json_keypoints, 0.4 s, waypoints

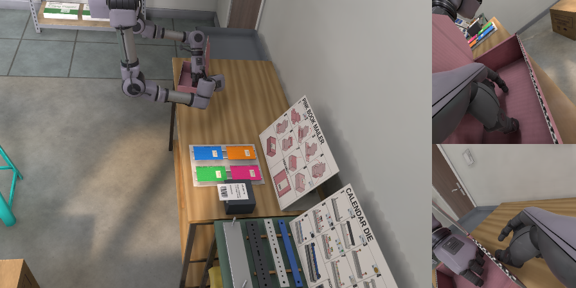R 445 -72 926, -17 80 -57, 98 21 0, 8, tips 15 30 124, 22 63 126, 5 44 74, -11 40 66, -27 38 59. L 383 43 817, -1 1 -100, -5 100 1, 39, tips 15 -5 124, 23 -75 125, 5 -43 74, -11 -40 66, -27 -38 60. Base. Camera 60 -1477 2039, 22 64 -73, 97 -17 14
{"right": {"points": [464.8, -168.1, 995.1, 431.0, -74.6, 926.4, 458.1, -68.9, 926.4], "thumb": [15.0, 30.5, 124.1], "index": [21.8, 62.8, 125.8], "middle": [5.0, 43.6, 74.0], "ring": [-11.3, 40.0, 66.2], "little": [-27.1, 37.7, 59.5]}, "left": {"points": [384.3, 41.2, 937.2, 382.0, 72.0, 817.6, 385.0, 13.4, 816.9], "thumb": [15.4, -5.3, 124.3], "index": [23.0, -74.9, 125.0], "middle": [5.0, -43.2, 74.2], "ring": [-11.3, -40.0, 65.9], "little": [-27.1, -37.9, 59.7]}, "base": [0.0, 0.0, 0.000]}

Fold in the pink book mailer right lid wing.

{"right": {"points": [460.6, -181.1, 997.2, 421.1, -88.8, 928.5, 459.6, -80.7, 928.5], "thumb": [15.2, 20.5, 124.8], "index": [22.6, 68.6, 125.8], "middle": [5.0, 43.6, 74.1], "ring": [-11.4, 40.0, 66.0], "little": [-27.1, 37.7, 59.6]}, "left": {"points": [380.5, 42.1, 927.4, 378.2, 78.7, 809.0, 381.3, 16.2, 806.1], "thumb": [15.5, -5.2, 124.3], "index": [24.1, -83.0, 126.2], "middle": [5.0, -43.4, 73.9], "ring": [-11.4, -40.0, 66.0], "little": [-26.9, -38.0, 59.7]}}
